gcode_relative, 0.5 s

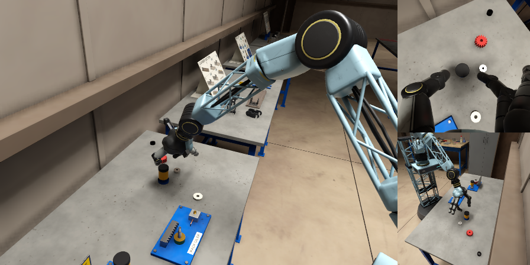R 911 -57 132, 52 -4 -85, -9 -100 -1, 62, tips 0 -43 176, 30 124 157, 0 42 178, -30 124 157. Base. Camera 188 527 773, 60 -63 -49, -70 -71 6

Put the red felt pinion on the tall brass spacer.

G91 G1 X96.8 Y-55.8 Z-28.9 A-0.4 B-0.6 C-6.9 S62.5
